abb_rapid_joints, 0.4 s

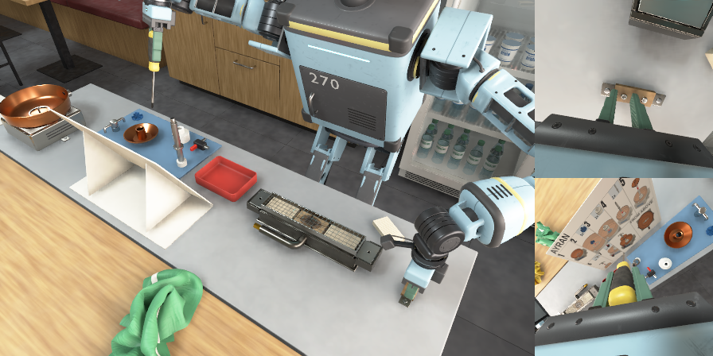R joints 145 83 -88 122 100 -101 -111, 394 -408 380, 33 1 -95, -46 -87 -17, 29. L joints 77 68 -76 108 -108 76 -50, 423 377 20, -1 0 -100, -100 1 1, 23. Torso joints 439. Base. Camera 1006 387 802, -60 -43 -67, -57 82 -1
T_ROB_R: MoveAbsJ [145.3,83.0,-88.3,121.8,99.8,-101.5,-111.1], vmax, fine, tool0;
T_ROB_R: g_MoveTo 29.0;
T_ROB_L: MoveAbsJ [77.5,68.0,-76.1,108.2,-108.1,76.1,-49.9], vmax, fine, tool0;
T_ROB_L: g_MoveTo 23.5;
Set_torso [438.8];
Set_base [0.0,0.0,0.0];

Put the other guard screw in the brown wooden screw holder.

T_ROB_R: g_MoveTo 0.3;
T_ROB_L: MoveAbsJ [78.2,68.5,-75.5,109.1,-107.4,77.1,-49.8], vmax, fine, tool0;
T_ROB_L: g_MoveTo 23.8;
